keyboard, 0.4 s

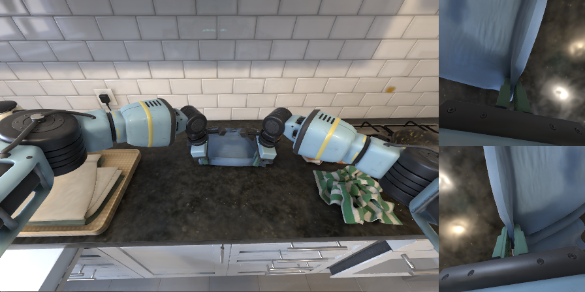R 146 474 435, -14 98 12, 0 -12 99, 10. L -53 472 442, 14 98 12, -1 12 -99, 8. Base. Head 0 42. Camera 1411, 0 67 74, 100 0 0

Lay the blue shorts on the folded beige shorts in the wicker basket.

R> d2 r38 s8 i1 x4 L> a2 r38 s12 i1 x3
